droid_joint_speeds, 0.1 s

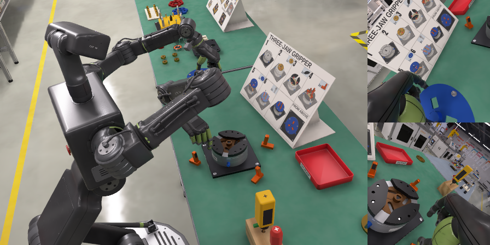R joints 110 3 -116 113 -81 106 -2, 356 -87 103, 4 -15 -99, 26 -95 16, 28, tips 15 17 124, 15 76 126, 6 42 68, -10 41 60, -22 40 54. L joints 76 44 -59 85 77 -82 0, 562 232 152, -13 9 -99, -81 57 16, 48, tips 15 -4 125, 15 -90 126, 6 -45 63, -10 -43 56, -22 -42 51. Torso joints 363. Base. Camera -41 -980 1003, 27 73 -63, 89 -44 -12

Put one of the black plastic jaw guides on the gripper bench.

[0.08, 0.60, -0.09, -0.29, -0.37, -0.20, -0.83, 0.70, 0.000, 0.000, 0.000, 0.000, 0.000, 0.000, 0.000, 0.005, 0.022, 0.000, -0.008, 0.019, 0.009, -0.012, 0.017, -0.01, 0.02, 0.01, 0.01, 0.01, 0.01, 0.00, 0.65, 0.000, 0.000, 0.000, 0.000, 0.000, 0.000, 0.000, 0.000, 0.000, 0.000, 0.000, 0.000, 0.000, 0.000, 0.000, 0.002, 0.000, 0.000, 0.00]
